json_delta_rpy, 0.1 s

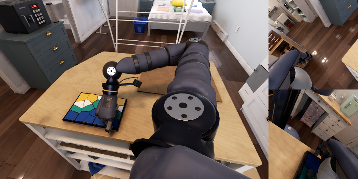R 305 -277 20, 0 0 -100, -28 96 0, 26, tips 17 19 107, 17 73 108, 6 45 63, -10 42 57, -22 42 51. L 610 -8 232, 1 0 -100, -100 0 -1, 96, tips 15 12 123, 21 -106 124, 4 -106 125, -13 -107 122, -28 -104 102. Base. Head -61 44. Camera 90 -72 496, 35 -63 -70, -88 -48 0

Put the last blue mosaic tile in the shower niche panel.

{"right": {"position": {"x": 0.0, "y": 0.0, "z": 3.0}, "grip": 0.26, "middle": {"middle_x": 0.0, "middle_y": -0.7, "middle_z": 2.0}, "ring": {"ring_x": 0.0, "ring_y": 0.0, "ring_z": 2.0}}}
